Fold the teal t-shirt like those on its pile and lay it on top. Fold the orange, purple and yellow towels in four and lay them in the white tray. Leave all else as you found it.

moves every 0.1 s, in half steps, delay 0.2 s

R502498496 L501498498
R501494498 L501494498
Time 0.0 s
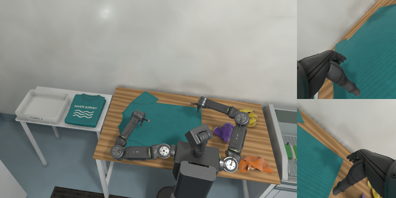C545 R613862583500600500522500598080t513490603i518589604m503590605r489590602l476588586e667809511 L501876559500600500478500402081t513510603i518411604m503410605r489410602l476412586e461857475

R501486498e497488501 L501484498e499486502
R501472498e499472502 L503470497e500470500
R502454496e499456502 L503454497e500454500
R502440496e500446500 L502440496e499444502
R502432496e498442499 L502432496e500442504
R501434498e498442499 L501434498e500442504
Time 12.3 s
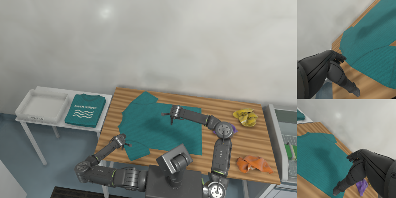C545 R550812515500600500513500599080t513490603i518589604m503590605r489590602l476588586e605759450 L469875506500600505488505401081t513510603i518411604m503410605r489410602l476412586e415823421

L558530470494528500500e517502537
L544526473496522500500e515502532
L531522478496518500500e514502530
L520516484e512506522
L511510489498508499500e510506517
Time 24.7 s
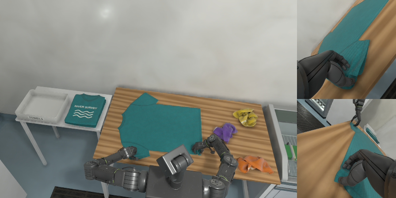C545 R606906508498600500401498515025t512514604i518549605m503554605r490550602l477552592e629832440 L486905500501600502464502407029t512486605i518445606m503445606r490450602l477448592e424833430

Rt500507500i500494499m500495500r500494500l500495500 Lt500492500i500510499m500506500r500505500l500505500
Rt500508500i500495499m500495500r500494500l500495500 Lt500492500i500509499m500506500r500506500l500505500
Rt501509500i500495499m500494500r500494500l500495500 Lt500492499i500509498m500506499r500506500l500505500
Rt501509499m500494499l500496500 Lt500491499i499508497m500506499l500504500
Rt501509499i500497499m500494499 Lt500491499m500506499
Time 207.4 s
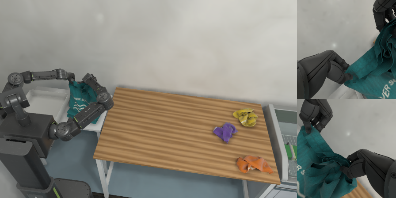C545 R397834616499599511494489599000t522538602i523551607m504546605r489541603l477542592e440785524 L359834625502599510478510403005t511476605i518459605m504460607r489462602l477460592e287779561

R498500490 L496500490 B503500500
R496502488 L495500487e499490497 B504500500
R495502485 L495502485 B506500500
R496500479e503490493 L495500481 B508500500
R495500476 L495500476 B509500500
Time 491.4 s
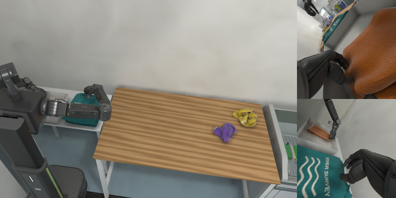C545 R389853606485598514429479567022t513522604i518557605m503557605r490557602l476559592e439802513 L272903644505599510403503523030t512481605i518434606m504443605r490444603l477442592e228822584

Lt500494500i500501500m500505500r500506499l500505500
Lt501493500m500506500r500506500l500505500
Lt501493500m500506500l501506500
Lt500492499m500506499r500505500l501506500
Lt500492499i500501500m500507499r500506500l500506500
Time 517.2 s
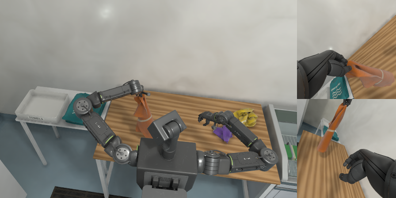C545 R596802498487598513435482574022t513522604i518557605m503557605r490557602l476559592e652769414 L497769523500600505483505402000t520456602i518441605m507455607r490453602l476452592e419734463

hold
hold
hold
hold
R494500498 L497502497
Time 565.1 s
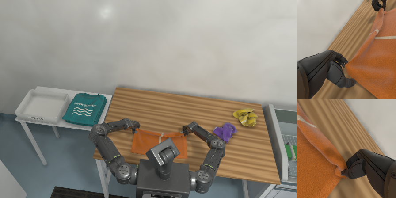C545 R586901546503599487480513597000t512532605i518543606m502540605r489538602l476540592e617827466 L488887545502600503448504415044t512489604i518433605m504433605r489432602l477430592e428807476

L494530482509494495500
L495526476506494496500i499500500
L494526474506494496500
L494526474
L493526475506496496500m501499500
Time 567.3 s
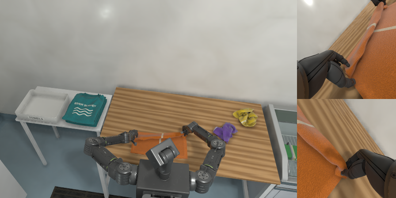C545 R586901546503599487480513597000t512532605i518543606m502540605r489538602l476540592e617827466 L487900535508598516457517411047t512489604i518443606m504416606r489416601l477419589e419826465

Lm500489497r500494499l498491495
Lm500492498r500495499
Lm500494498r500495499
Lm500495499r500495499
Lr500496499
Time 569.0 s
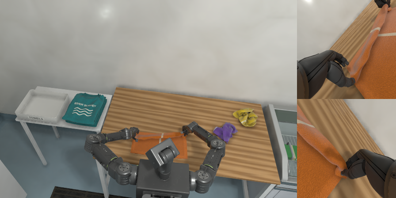C545 R586901546503599487480513597000t512532605i518543606m502540605r489538602l476540592e616827466 L489894538506599512459514410042t512487604i518435605m503430605r489433602l477430592e420821468

L524496542487490505500t500492499i500504500m500507500
L524496542489490506500t500502500i500499500
L520498536490492504500m500503500
L512498522i500496500
hold
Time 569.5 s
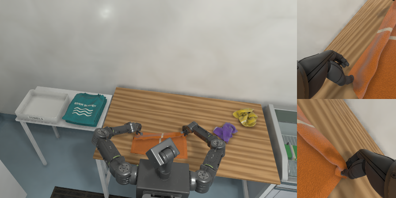C545 R586901546503599487480513597000t512532605i518543606m502540605r489538602l476540592e616826466 L494893547502600504465504406033t513481604i517438605m503434605r489434602l477432592e431818477

hold
hold
hold
L495512502500498500500t500498500i500503500m500503500r500503500l500502500
L490524502500496500500t500496500i500502500m500502500l500503500
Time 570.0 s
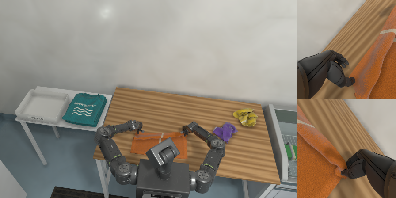C545 R586901546503599487479513597000t512532605i518543606m502540605r489538602l476540592e617826466 L495893549501600502466502406039t513486604i517435605m503434605r489434602l477432592e434817479

L488530504500494500500t501486498i500507499m500504499l500503500
L485532505500492500500t500498500i500501500m500501500
L485534505500492500500t500490498i500506499m500504499
L487534505500492500500t499506501i500498501m500500501
L490534504
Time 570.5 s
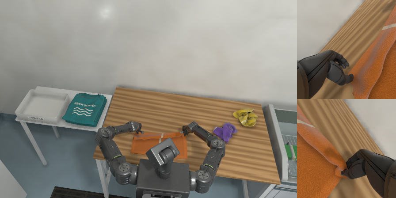C545 R586901546503599487480513597000t512532605i518543606m502540605r489538602l476540592e616826466 L493897550501600501470502405027t513478604i517439605m504438605r489437602l477435592e435820479

L493532501m500498500
L496530500
L496530498
L498522499
hold
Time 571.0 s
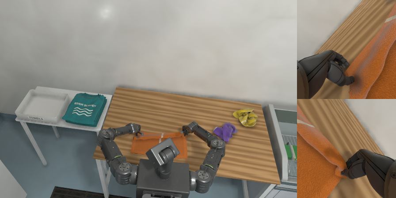C545 R586901546503599487480513597000t512532605i518543606m502540605r489538602l476540592e617826466 L492904551501600501472501404033t512483604i517438606m503438605r489437602l477435592e437824479

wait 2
Lt501501500
Lt501497500i500504499m500503500r500503500l500503500
Lt501495500i500506499m500504500r500505500l500505500
Lt500496500i500505500m500504500
Lt500496500i500504500m500504500r500505500l500505500
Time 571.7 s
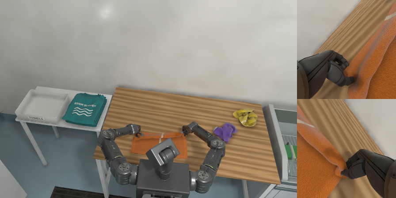C545 R586901546503599487480513597000t512532605i518543606m502540605r489538602l476540592e616826466 L492905551501600501472502404033t512483604i517438605m503438605r489437602l477436592e438825479

Lt500496500i500503500m500504500r500505500l500505500
Li500505500m500504500r500505500l500505500
Lt501495500m500504500r500505500l500505500
Lt501495500i500504500m500504500r500505500l500506500
Lt501495500i500505500m500504500r500505500l500506500
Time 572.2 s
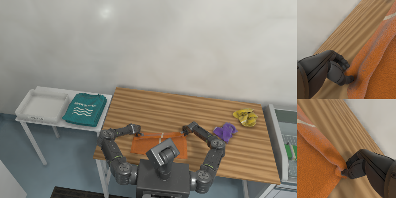C545 R586901546503599487480513597000t512532605i518543606m502540605r489538602l476540592e616826466 L492905551501600501472501404023t512480604i517445605m504444605r489445602l476444592e438825479

Lt500495500i500505500m500504500r500505500l501506500
Lt500494500i500505500m500504500r500505500l501506500
Lt500494500i500506500m500504500r500505500l500506500
L496508498t500493500i500506500m500504500r500505500l500505500
Lt500493499i500506499m500504500r500505500l500506500
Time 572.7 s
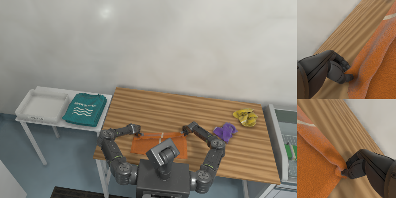C545 R586901546503599487480513597000t512532605i518543606m502540605r489538602l476540592e616826466 L492905551501600501472502404013t512476605i517451606m504450605r489452602l477452592e438825479

Lt500492499i500507498m500505500r500505500
Lt500496499i500507498m500505500r500505500
Li500502500m500505500
Lm500505500
Lt501495499i500501500m500502500
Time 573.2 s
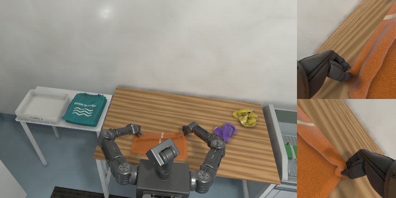C545 R586901546503599487480513597000t512532605i518543606m502540605r489538602l476540592e616826466 L492905551501600502472502404004t512472605i518456606m504456606r489460602l477460592e438825479

Lt502482494i499509496m500504497
Lt503470487i498516493m501507495
Lt505463482i498519491m501509494
Lt505465482
hold
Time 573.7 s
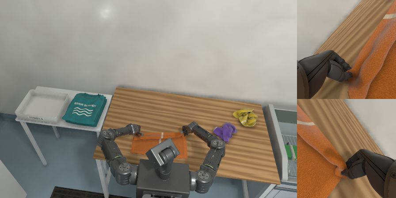C545 R586901546503599487479513597000t512532605i518543606m502540605r489538602l476540592e616826466 L492905551501600502472502404000t512471605i518459605m504458605r489462602l477460592e438825479

Lm499510495
hold
Lt505466482i498518491
Lt505465482
Lm503509495
hold
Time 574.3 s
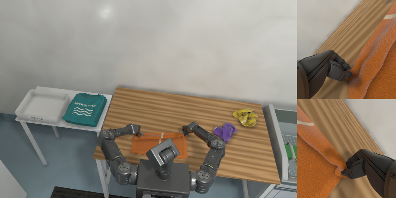C545 R586901546503599487480513597000t512532605i518543606m502540605r489538602l476540592e616826466 L492905551501600502472502404000t512470605i518458605m501459605r489462602l477460592e438825479

hold
Li498519490
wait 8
R497490497 L496498500
R496482494503500499500 L496490500502502501500
R497474492504500500500 L494480500e509482510
R498470490506500500500 L494474500503502499500
R498468490506500502500 L494470500503502499500
R499468491506500502500 L496470500501504498500
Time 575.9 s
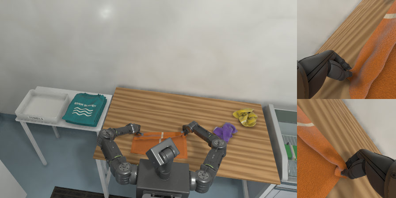C545 R586898546503599488480512597000t512532605i518543606m502540605r489538602l476540592e618825466 L492903551500600502472502404000t512469605i518458606m501459605r489462602l477460592e437824479

R499470493506500502500 L495470502
R498470490506500500500 L494470500501504498500
R497466486508500501500e533482477 L493466497503504499500
R496460479510500502500e540478471 L492460492505506498500
R496456472510500502500 L490458487507506499500
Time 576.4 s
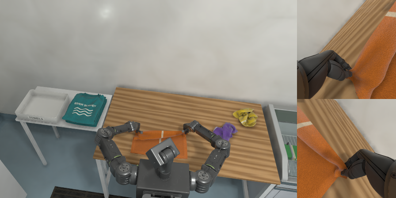C545 R587892545502600493479507598000t512532605i518543606m502540605r489538602l476540592e622822464 L491897551501600503470503405000t512469605i518457606m501459605r489462602l477460592e434820479

R495454470510500502500 L490456487507506499500
R495454470512500503500 L490456487508506497500
R497454471512500503500 L490456487508506497500
R495456470512500503500 L490456487506506496500
R495454470512500503500 L490456487506506496500
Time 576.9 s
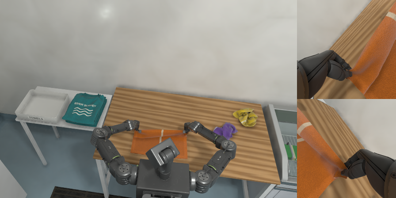C545 R586883541500600501480499598000t512532605i519543606m502540605r489538602l476540592e629818459 L490888549503600508466508406000t512469605i518457606m501459605r489462602l477460592e429816476

R495454470512500503500 L491458485505506498500e490474494
R496456472510500502500 L490460487507506499500e494472498
R498470480 L491472490e498478499
R496484488504498502500 L493484495
L494496498501502498500
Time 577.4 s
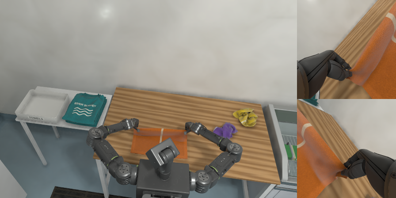C545 R586873535498600509480490597000t512532605i519544606m502540605r489538602l476540592e635815453 L489879547505599512462513408000t512469605i518457606m501459605r489462602l477460592e423812472

hold
R496502498500500500500 L496502498
hold
hold
hold
hold
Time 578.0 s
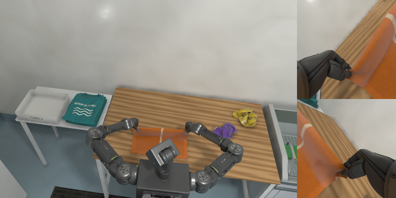C545 R586872535498599510479489597000t512532605i519544606m502540605r489538602l476540592e636815451 L489877546506599513461514409000t512469605i518457606m501459605r489462602l477460592e422811471

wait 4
R499508482508500501500 L495506485505500498500
R500514470516500502500 L494512472513500495500
R499520456524500506500 L492516462518500492500
R498520452526500506500 L492516458519500491500
R496528453526500506500 L491522459519500491500
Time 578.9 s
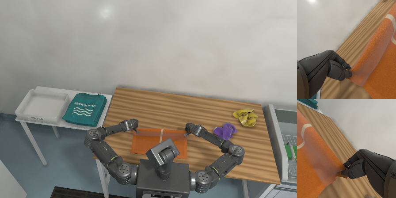C545 R586873533497599516479484597000t512532605i519544606m502540605r489538602l476540592e638816449 L488878544507598516462518409000t512469605i518457606m501459605r489462602l477460592e421812470

R495532455524500506500 L490526461519500491500
R494538456522500505500e524534443 L490532466521500491500
R494540456520500504500e520532446 L490532466521500491500
R494540456520500504500e519532445 L492534466521500491500
R496540457520500504500e517534444 L490534466521500491500
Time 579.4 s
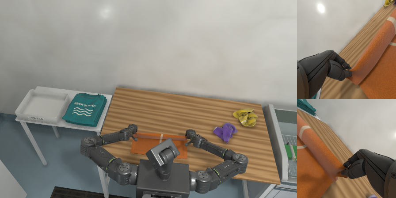C545 R586879524493595532481467593000t512533605i519544606m502540605r489538602l476540592e643824440 L488883537513595529463532413000t512469605i518457606m501459605r489462602l477460592e414821462

R496540457520500504500e515534443 L492534466519500491500
R495540459522500505500e512536444 L493534465519500491500
R494540458522500505500e512532446 L493536465519500491500
R494538458520498504500e509532447 L492536466521500491500
R495536461518498503500e506530450 L492534468519500491500
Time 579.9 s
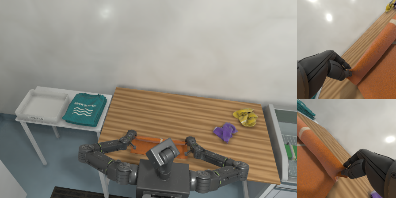C545 R585886517491589545482454587000t512533605i519544606m502540605r489538602l476540592e645832432 L487889530518589542465545418000t512468605i518457606m501459605r489462602l477460592e411829455

R496534464518500503500e506524455 L491532470518500492500
R495534465516500504500 L492532473516500494500
R495532465516500504500 L492532473516500494500
R494532467516500504500 L492532473514500493500
R494532467516500504500 L492530473514500493500
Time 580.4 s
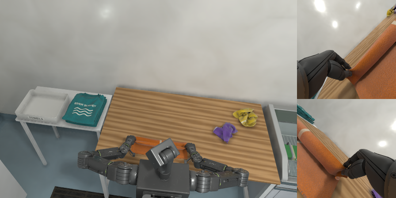C545 R585893509488582556483443581000t512533605i519544606m502540605r489538602l476540592e645838425 L486895525522582552468557424000t512468605i518457606m501458606r489462602l477460592e410837449

R494532467516500502500i496477488 L492530473514500493500
R494532467514500502500 L492530473516500494500
R494532467514500502500 L492532473516500494500
R494530467514500504500 L494530474514500493500
R495522476 L495522481
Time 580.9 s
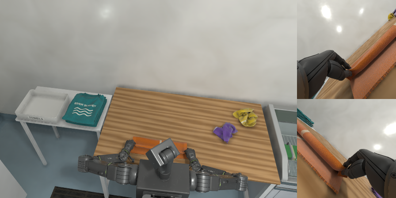C545 R584899503487576564484435574000t512534605i519545606m502540605r489538602l476540592e644844420 L485900520525576560470565430000t512468605i518456606m501458606r489462602l477460592e410842445

hold
L496508494503500499500
R497502497502500501500
hold
hold
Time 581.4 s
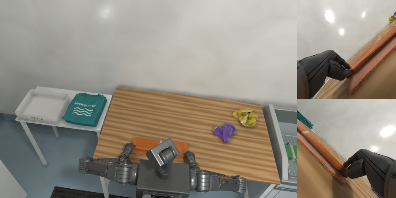C545 R584903500486572568485431571000t512534605i519545606m502540605r489538602l476540592e643847418 L485903517527572564472569433000t512468605i518456606m501458606r489462602l477460592e411845443

hold
Rt504528485i496479490m502493496r500502500l500501500 Lt504470485i498518492m503508496r500498500l500498500
Rt502513493i498492496m502502498r499509501l499507501 Lt502486494i499505497m502499498r499491501l499493501
Rt501494499i499507499m501513500r499517501l500515501 Lt500505499i500491500m501491499r499484500l499485501
Rt500487500i499512499m502516500r500517500l500517500 Lt500512500i500487500m500487500r499483500l500485500
Rt501485501i499513499m502515500 Lt500514500i499485499m500488499r500488500l501487499
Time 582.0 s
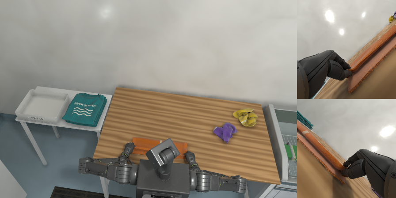C545 R583903500485572568485431570000t512534604i519546606m502543605r489543602l476544592e642847417 L485903517527572564472569434000t512467604i518455606m503456606r489457603l476456592e411845443

Rm501508500r501506499l501505499 Li499490499m500490500r501493500l501493499
Rt500495500i499503500m500503500l501504499 Lt500505500i500497499m500495500l500495499
hold
Ri500499500m500499500l500502500 Ll500499500
Rt500496501 Lt500504501m500501500
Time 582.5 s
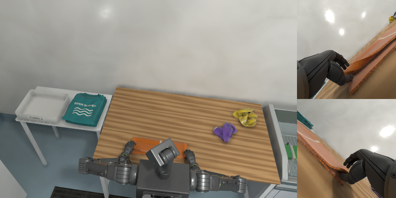C545 R584903500485572568485431570024t513522604i517559605m504559605r490558602l477559592e643847417 L485903517527572564472569434024t513478604i517441605m503442605r489442602l477441592e411845443

hold
Lt500499500r500505500l500504500
R497500497 L495504496t501494499i500503500m500502500l500505500
R499498493t500496501 L494504489t501491498i500505499m500502499
R501496487 L492502482t501493499
R501494483t499495501 L492502477t500498500i500502500r500502500l500502500
R501494481 L491502475t500502501i500499501
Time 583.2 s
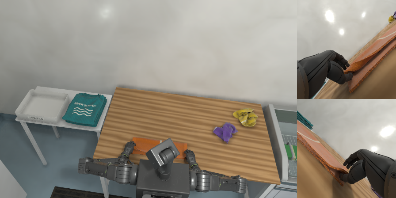C545 R584902499485572568485431570024t513522604i518558605m504558605r490558602l477560592e643847417 L485903516527572564472569434015t513472603i518445604m503444605r489446602l477445592e411845443

R501494481 L490504476t499503501m500500501r500502500l500502500
R501492481 L488502476t499503501m500501501r500502500
R500490480 L487496475l500502500
R500486478t500501500 L486492472
R501484477t500503499 L484490472m500501500r500501500
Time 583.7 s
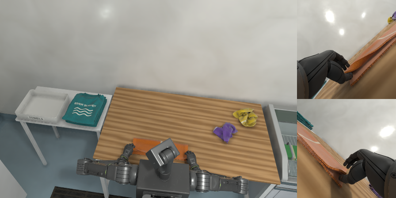C545 R585901496485572568485431570028t512518605i518558605m504558605r490558602l477560592e644845415 L484902511527572564472569434016t513473604i518444605m503445605r489449602l476447592e409844440

R501484477 L484490472
R502484475 L483488473t500504500i500499500m500498500r500493500l500493500
R499478482498496499500t500501500 L481482477497504501500t500505500i500498500m500496500r500492500
R493468491493490497500 L476468486492510503500l501493500
R489458500487486495500 L469456491489514506500m500498500
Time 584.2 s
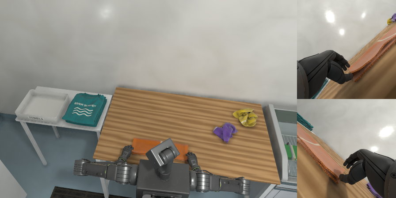C545 R586898491485572568485431570025t512520604i518558605m504558605r490558602l477560592e646842412 L481900506527572564472569434019t512476604i518444605m503445605r489447602l476445592e406840437

R485452505485482494500 L467448497486518507500i500499500
R482448508483480495500 L465446496486520507500l500499500
R482448508483480495500 L462446497484520508500
R482456506486482496500 L467456497486516507500
R486470503 L477472497
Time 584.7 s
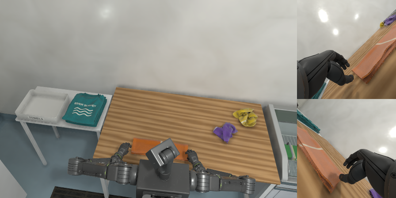C545 R584890491481579559475438575025t512521604i518558605m504558605r490558602l477560592e649834411 L476890504530579554461562431024t512479604i518442605m503442605r489442602l477440592e401828433

hold
L490500498
hold
hold
hold
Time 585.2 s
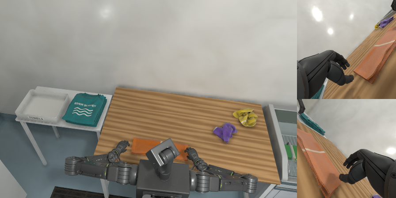C545 R583885491478582553469442576024t512521604i518558605m504558605r490558602l477560592e651829411 L473885504530582548456557431024t512479604i518442605m503442605r489442602l477440592e398821429

hold
R495498502
hold
hold
R495498502
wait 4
Le502514496
hold
L491504496e501520487
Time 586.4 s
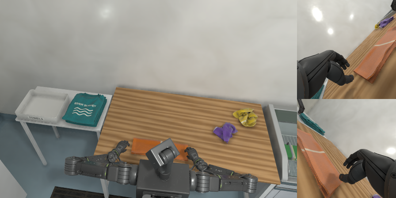C545 R583885492478582554469442576024t512521604i518558605m504558605r490558602l477560592e651829411 L473885504530582548456557431024t512479604i518442605m503442605r489442602l477440592e398821429

Le501520487
Le501524483
Le501524483
L489504495e502526479
Le503528477
